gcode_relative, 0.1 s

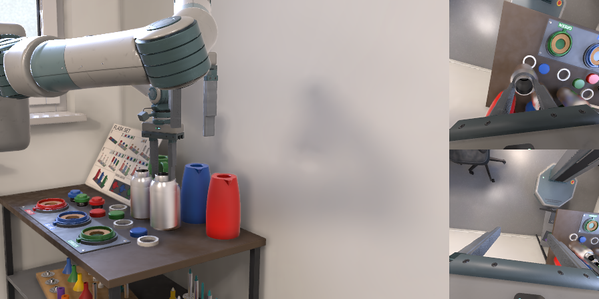R 397 -390 446, 0 0 -100, 0 100 0, 128. L 576 62 220, 1 -1 -100, -45 89 -1, 51. Base. Camera -243 -1421 626, 57 80 -19, 82 -58 2

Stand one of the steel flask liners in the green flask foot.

T2 G91 G1 X-19.2 Y13.6 Z0.8 A0.0 B0.0 C0.0 S40.7
